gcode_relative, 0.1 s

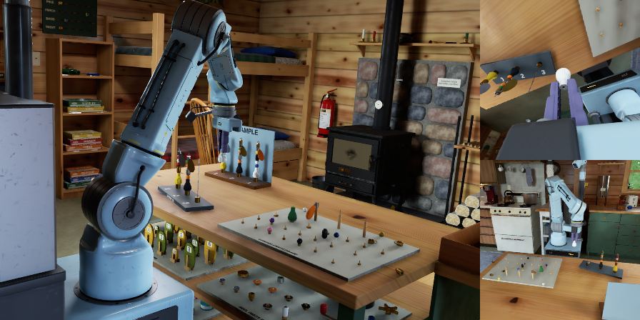R 490 188 193, 0 -1 -100, -25 -97 1, 11. Base. Camera -427 -871 432, 67 72 -19, 74 -67 6

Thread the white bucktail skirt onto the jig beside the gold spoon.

G91 G1 X-1.8 Y20.6 Z2.3 A-0.2 B0.0 C-0.2 S8.6
